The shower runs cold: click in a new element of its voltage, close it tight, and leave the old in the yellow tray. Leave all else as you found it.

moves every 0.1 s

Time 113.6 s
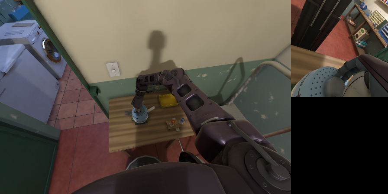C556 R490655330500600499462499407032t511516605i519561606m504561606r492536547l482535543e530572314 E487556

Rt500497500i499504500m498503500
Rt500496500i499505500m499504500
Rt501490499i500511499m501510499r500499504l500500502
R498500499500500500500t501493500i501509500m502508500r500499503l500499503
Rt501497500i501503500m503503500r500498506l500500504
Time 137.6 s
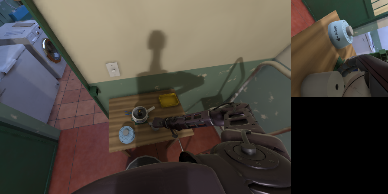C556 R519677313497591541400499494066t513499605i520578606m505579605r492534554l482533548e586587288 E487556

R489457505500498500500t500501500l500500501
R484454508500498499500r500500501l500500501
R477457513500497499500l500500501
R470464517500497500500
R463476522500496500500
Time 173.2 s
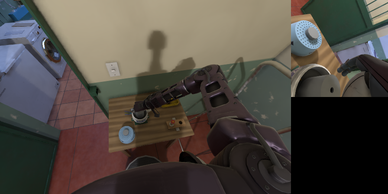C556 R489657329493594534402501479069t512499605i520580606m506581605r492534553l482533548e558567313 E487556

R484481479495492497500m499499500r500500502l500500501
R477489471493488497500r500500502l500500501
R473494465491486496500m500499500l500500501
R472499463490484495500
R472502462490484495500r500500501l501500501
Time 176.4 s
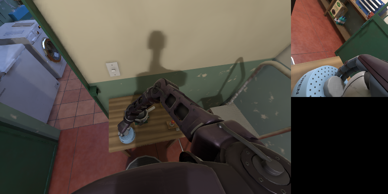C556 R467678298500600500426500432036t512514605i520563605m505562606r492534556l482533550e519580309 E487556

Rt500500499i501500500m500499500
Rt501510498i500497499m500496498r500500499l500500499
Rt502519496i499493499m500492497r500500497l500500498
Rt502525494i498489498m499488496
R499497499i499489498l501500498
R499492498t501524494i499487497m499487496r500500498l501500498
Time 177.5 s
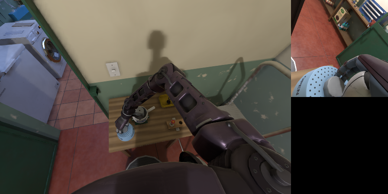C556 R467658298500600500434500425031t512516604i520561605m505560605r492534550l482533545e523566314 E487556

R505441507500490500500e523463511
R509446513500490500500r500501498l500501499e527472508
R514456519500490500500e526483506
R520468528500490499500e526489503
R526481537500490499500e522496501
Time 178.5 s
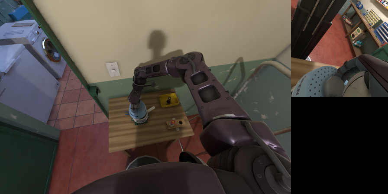C556 R488638328500600499460499408031t512516604i520561605m505560605r491535547l482535543e539558318 E487556

R509526513
R503529504
R500528500
R499522499
R499514498
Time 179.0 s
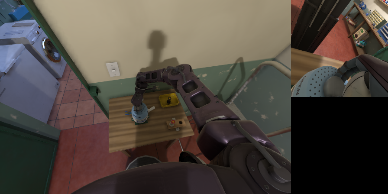C556 R490651331500600500461500408031t512516604i520561605m505560605r491535547l482535543e534569315 E487556

R499506499
R499502499
hold
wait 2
R500500498
R500502497
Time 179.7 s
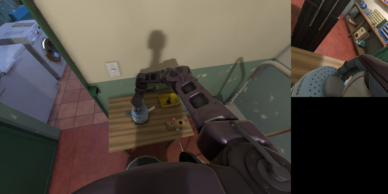C556 R490652331500600500461500408031t512516604i520561605m505560605r491535547l482535543e533570315 E487556

R500504497
R499505498
R499505499
R499504498
R499502498
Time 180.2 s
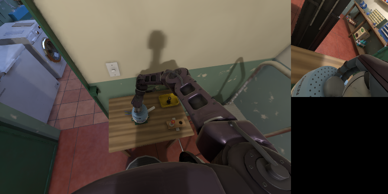C556 R490654330500600500461500408031t512516604i520561605m505560605r491535547l482535543e533572314 E487556

R499500499500499500500
hold
hold
hold
R500500498500523500500
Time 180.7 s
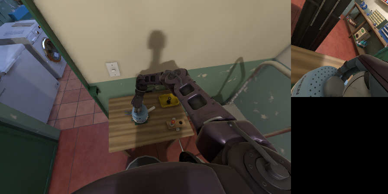C556 R490655330500600500462500407031t512516604i520561605m504560605r491535547l482535543e532572314 E487556

R500500499500546500500t501523494i498488497m501488496r500501499
R500500499500561500500
R500500499500563500500e546481501
R500500499500563501500t504522494i498489497m500488496
R499500498500562501500
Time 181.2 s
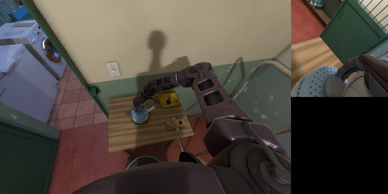C556 R489655330500600500404500471032t510516604i520561605m506561605r491536547l482535543e551565316 E487556

R499500498500557501500
R499499498500551501500t505522495e484474507
R499499499500550500500e483485505
R499499499500555499500e492503501
R499500498500559499500e506525495
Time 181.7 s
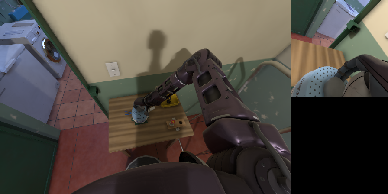C556 R489654330499600500418499557032t510515605i519560605m506560605r491536547l482535543e548556318 E487556

R500500498500561499500t505523494i499491498m499490496e512544489
R501500498500562499500
R501500498499562499500
R499501497500563499500e465523496
R498501497500563499500e442495504
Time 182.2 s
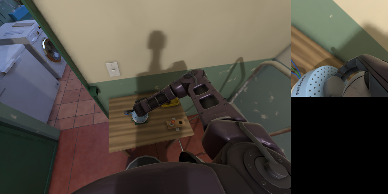C556 R490655330500600499505501600032t513516604i520561605m505560605r491536547l482535543e545573314 E487556

R498500497501554499500e436479506
R498499498501533499500
R499499499500513500500e483491501
hold
R499499499500500500500
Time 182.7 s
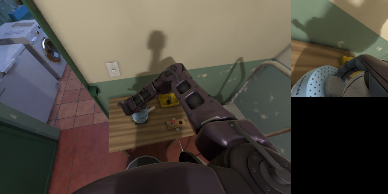C556 R490655330500600500553500585032t513517604i520561605m505561605r491536547l482535543e529567315 E487556

hold
Rt502518496i499490498m500490497
R499500499t501508499i499496499m500496499
Rt500499500i500501500m500501500
Rt500497500i500503500m500503500
Rt500496500i500505500m500505500
Rt500493500i500508500m500508500r500499503l500499503
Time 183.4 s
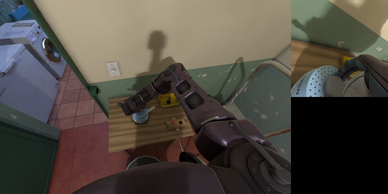C556 R490655330500600500552500585037t512514604i520564605m505563605r491536547l482535543e528567315 E487556

Rt500495500i500505500m500506500
Rt500497500m500503500r500499506l500498505
R499499498500499500500r500499504
R499500499500482500500r500500503l500500502
R500500499500459500500t500501500r500500502l501500501e525493504
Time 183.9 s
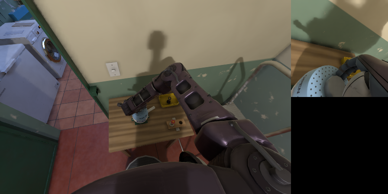C556 R490655330500600500547500588048t512509604i520569605m505569605r491534553l481533548e529567316 E487556

R500500499500443500500l501500501e541493504
R500499498500438500500r500500502e554500500
R500499499500437501500l500500501e559504495
R500499499500436501500l500500501
R500498500501436501500r500499501
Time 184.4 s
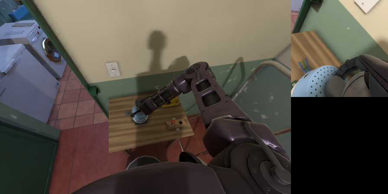C556 R490655330500600499452500588047t512509604i520569605m505569605r491534555l482533549e551566316 E487556

R499499499501437501500
R498499499500438500500
R499499500500437500500
R500498500500437500500
R500499500500437500500e482508501
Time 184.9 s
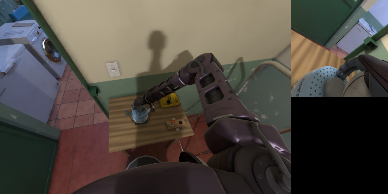C556 R489655330500600501400500503047t512509604i520569605m505569605r492534556l482533550e550559317 E487556

R499499499500437500500e481522498
R500500498500438499500e478532495
R501500498499438499500
R502500498499440498500
R499499498499457499500
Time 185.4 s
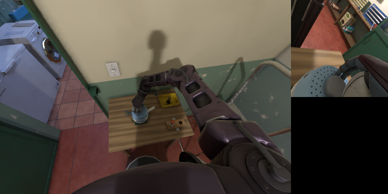C556 R490655330499600500447500415047t512509604i520569605m505569605r492534556l482533550e535570315 E487556

R498499498500479500500
hold
R501499498
hold
hold
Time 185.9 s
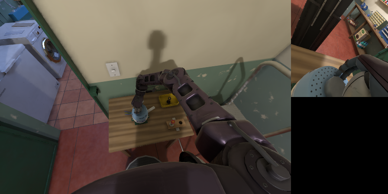C556 R490655330499600500463500407047t512509604i520569605m505569605r492534556l482533550e531572314 E487556

Rt500505500i500495500m500495500
hold
Rt500505500i500495500m500495500
Rt500504500i500495500m500495500
Rt500504500i500495500m500495500
Rt500504500i500495500m500499500
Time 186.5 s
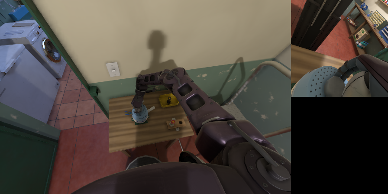C556 R490655330499600500463500407035t512515605i520562605m505563606r492534556l482533550e531572314 E487556

Rt501505499i500498500m500497499r500500499
Rt501514497i499495499m500494498r500500498l500500498
Rt502521495i499491498m500490497r500500497l501500498
hold
R499500498500508499500t502521495i499489498m499488497r500500498l501501498
R499500498500530499500r500500498
R499500499500550500500r500500498l500500498
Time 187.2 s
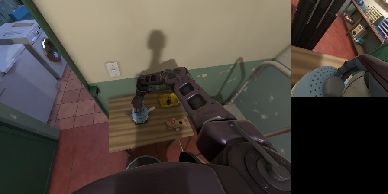C556 R490655330500600500450500413032t513516604i520561605m505561605r492534552l482534547e535571315 E487556

R500500499500561500500r500500498l500500498
R500500499500562500500
R499500499500563500500r500500498l500500498
R498500499500563501500
R498500499500563501500
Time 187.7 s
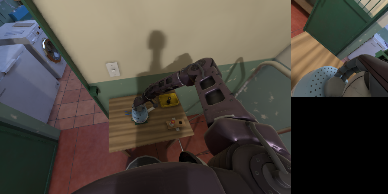C556 R489655330500600499400500496032t512516604i520561605m505561605r492533549l482533544e552561316 E487556

R498500500500563501500r500501498l500501499e483480506
R498500500501562500500e489499502
R499500500501562499500e503522496
R500500499500563498500e512543489
R501500499499562499500
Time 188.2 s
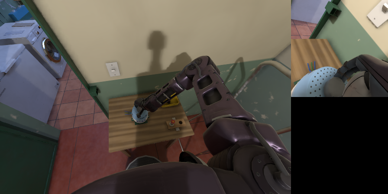C556 R489655331499600500446499584032t512516605i520560605m505561605r492534548l482534543e550564316 E487556

R501501499499562499500t504523494m500490497r500501499l500501500
R500501499500563499500e465523496
R499501498500563499500e442496504
R499500498501554499500t501522494r500501500e437480506
R499500499501533499500e458483503
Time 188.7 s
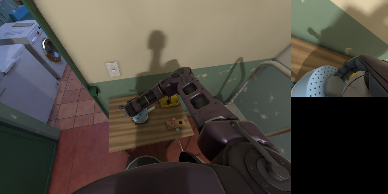C556 R490655330500600500543500590032t514517605i520562605m505561606r492535547l482535543e533570315 E487556

hold
hold
hold
Rt500513498i499493499m500493498
Rt500502500i500499500m500499500
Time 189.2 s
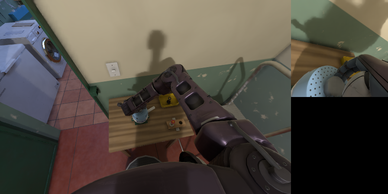C556 R490655330500600500553500585032t514516605i520562606m505561606r492536547l482535543e529569315 E487556

Rt500498500i500502500m500502500
Rt500497500i500504500m500504500
Rt499493500i500508500m500508500r500499501l500499501
Rt499493500r500499504
Rt499496500i499504500m500504500r500499503l500499502
Rr500499506l501499505
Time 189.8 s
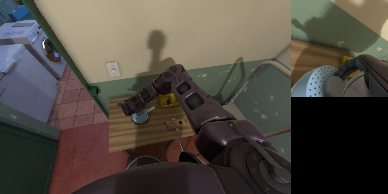C556 R490656330500600500552500585048t513509605i520570606m505570606r492535550l481534544e529569315 E487556

R499499499500492500500l501499504
R499499499500471500500t500501500i500499500l500500503
R500500499500450500500r500500502l500500501e530490505
R500500498500440500500l500500501e549497502
R500500498499438500500l500499502e559504497
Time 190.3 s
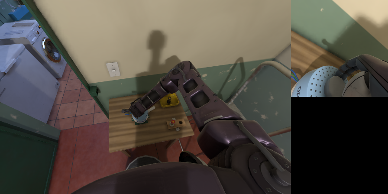C556 R490656330500600500501500600047t513509605i520569606m505570606r492534555l482534549e539566316 E487556

R500499499500438501500
R500499500501437501500
R499499499501436501500
R498499499500437500500
R499499499500438500500
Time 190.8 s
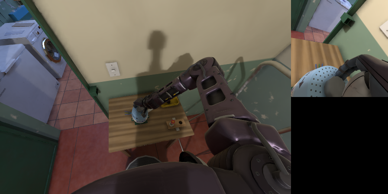C556 R489655330500600500415500552047t513509605i520569606m505570606r492534555l482533550e553561316 E487556

R500499500500438500500
R500499500499437500500
R499499499499437500500e480515500
R498499498499438500500e481528496
R501500498500438499500e474533494
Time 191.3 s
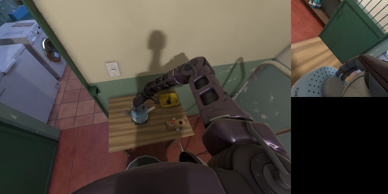C556 R489655330499600500412499452047t513509605i520569606m505570606r492534555l482533550e545564317 E487556

R502500498500438499500
R501500498500447499500
R498499498499468499500
hold
R500499498500498500500
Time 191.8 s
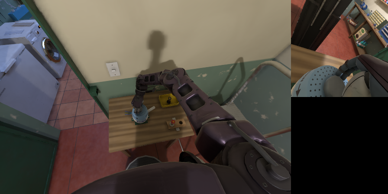C556 R490655330500600500463500407047t513509605i520569606m505570606r492534555l482533550e531572314 E487556

hold
hold
Rt500503500i500497500m500496500
Rt500504500i500495500m500494500
Rt500505500
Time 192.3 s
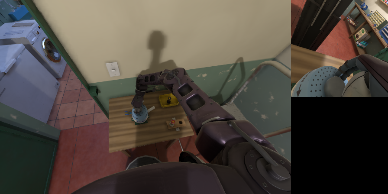C556 R490655330500600500463500407043t513511605i520567606m505567606r492534555l482533550e531572314 E487556

Rt500504500i500495500m500494500
Rt500504500i500494500m500494500
Rt500505500i500494500m500497500
Rt500500499i500498500m500498499
Rt501515497i499492498m500492497r500500499l501500499
Rt503532489i498484495m500483493r500500498l501500498
Rt505544479i497476491m500476489
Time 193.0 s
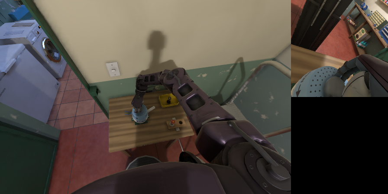C556 R490655330500600500463500407032t513516604i520561606m505561605r492534554l482533549e531572314 E487556

R499499499500501500500r500500497l501500498
R499500499500516500500t505543479i498475491m499476489l501500498
R500500499500535500500r500500498
R501500499500549500500i496477492r500500498l500500498
R501500499500554500500t509544477m493475489r500500498l500500498
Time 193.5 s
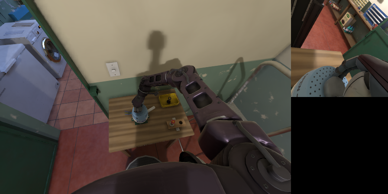C556 R490655330500600500432500427029t508517604i524558605m512561605r492534551l483533547e541569316 E487556

R500500500500556500500
R499500500500556500500t514543478r499500498l500500498
R499500500500556500500
R499500500500555501500
R499500499500555501500t512544477r500501499l500501499e489479505
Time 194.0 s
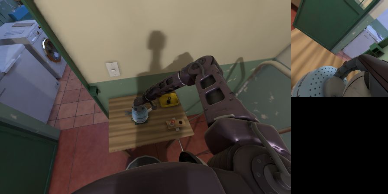C556 R489655330500600500400500509031t512517604i521559605m510561605r492533549l482533544e551560317 E487556

R499500499500555501500e490491503
R499500498500555500500e502511498
R499500497500555499500e514531492
R499500497499554499500m495477489r500501499l500501499e515544487
R499500497499554499500
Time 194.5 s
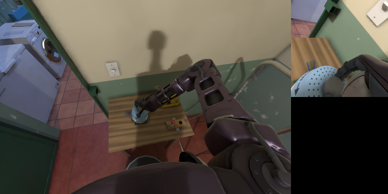C556 R489655331500600500446500584031t518516604i520560605m507559605r492535548l482534543e552566315 E487556

R499500497500545500500
R499500497500534500500t502544478i498476491m501480491r500501499
R499500498500526500500e484508499
R499500498500524500500
R499500498500523500500t505544478m499477490e482505500
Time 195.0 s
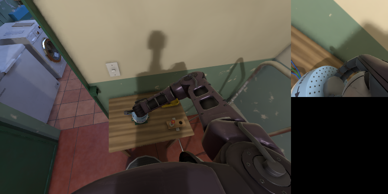C556 R490656330500600500501500600030t513517604i521560605m506561606r492536547l482535543e547575313 E487556

R499500498500523500500e481503501
R500500499500523500500e474492505
R501500499500523500500t511543478m499475489e469484507
R501499499500517499500e475486505
R501499499500510499500t514543478i496477492m498475488
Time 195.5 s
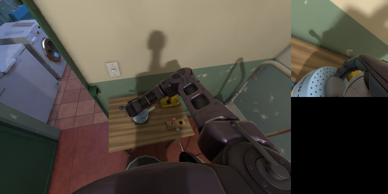C556 R490655330500600501535500594030t507518604i522559605m510561606r492536547l482535543e536571315 E487556

Ri496478492m495473487
Rt516544477
hold
R500499499500500500500t517544477m501477490
Ri494478492m504480492
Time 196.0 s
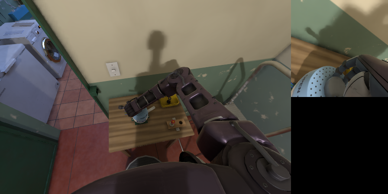C556 R490655330500600500537500593028t508518604i524558605m501559605r492536547l482535543e535571315 E487556

hold
Rt517544476i493477491m501478490
hold
hold
Rm503479491
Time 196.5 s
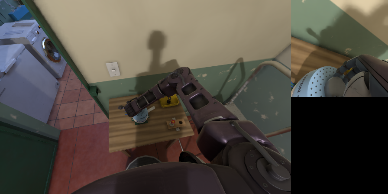C556 R490655330500600500535500594029t508518604i521559605m500559605r492536547l482535543e535571315 E487556

hold
R501499499500501500500t511525493i497487497m502489497
R501500499500498500500t499500500i500499500m499500500
R501500498500496500500t500498500i500502500m499502500
R501500498499494500500t500497500i500504500m498504500
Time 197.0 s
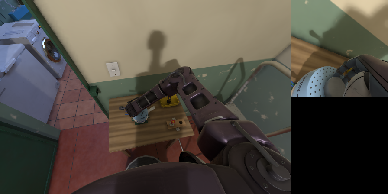C556 R490655330500600501531499595033t508515604i522562606m500561606r492536547l482535543e536571315 E487556

R500500498499494500500t502490500i499510500m500510500r500500501l500500501
R500500499500494500500t504478499i499523499m502522500r500498505l500499504
R499499499500495500500t504474498i499527498m503525500r500499504
R499499499500496500500t503482498i499518498m504519499r500498504
R499497499t501492499m503509499r500499504l501498503
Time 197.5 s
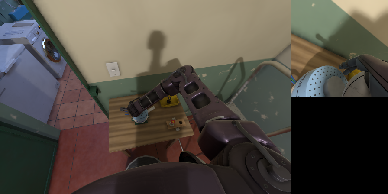C556 R490655330500600500523500597080t512489603i520590604m503588606r492534551l482534546e537570315 E487556

R499493499t501499500m503503499l501499503
R501486497501499501500r500501503l500500503
R505479495503497503500m501500500r500500501l500500501e513485504
R511476493505494507500r500500501l500500501e523481504
R517475491508491510500
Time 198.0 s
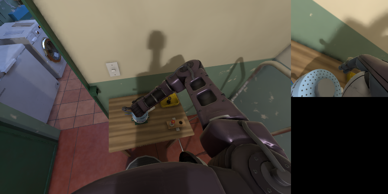C556 R493647329494600504518497598080t513489603i520588605m505590605r492534555l482533550e542565317 E487556

R522476488509489512500
R524477486510488514500e555497490
R523479486510488514500e561504483
R522481486509489513500e561509476
R518484489508490511500e552508475
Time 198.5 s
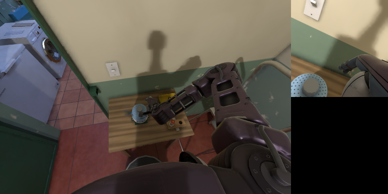C556 R503637324471594516501484599080t513489603i520588605m505590605r492534555l482533550e567563311 E487556

R513489492506493508500e539505479
R507493495504496505500
R502497497502498503500
R499499499
hold
